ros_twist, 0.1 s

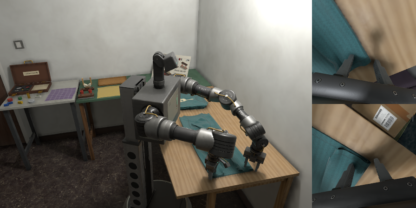R 402 -114 23, 2 6 -100, -24 -97 -6, 51. L 609 11 23, -6 1 -100, 97 -24 -6, 52. Base. Camera 465 -1146 1044, -31 82 -48, 94 34 -4

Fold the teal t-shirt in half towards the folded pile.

right_twist: {linear: {x: 0.007, y: 0.000, z: -0.021}, angular: {x: 0.00, y: 0.00, z: 0.00}}
right_gripper: {position: 0.051}
left_twist: {linear: {x: 0.000, y: 0.002, z: -0.021}, angular: {x: 0.00, y: 0.00, z: 0.00}}
left_gripper: {position: 0.052}
cmd_vel: {linear: {x: 0.000, y: 0.000}, angular: {z: 0.00}}
